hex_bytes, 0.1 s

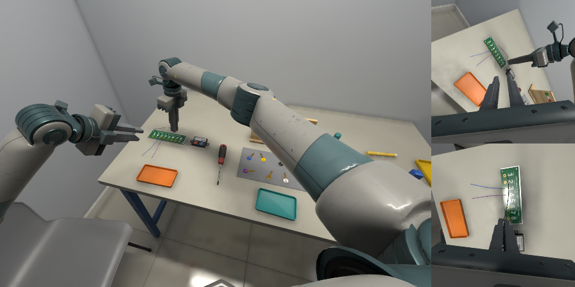R -182 546 620, -10 99 -10, 48 14 86, 3. L -264 426 454, 31 69 65, 52 -70 50, 20. Camera 1442, 0 72 69, 100 0 0

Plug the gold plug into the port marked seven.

80780A85A7B57E57F9FFF8037FE800800800800D7E
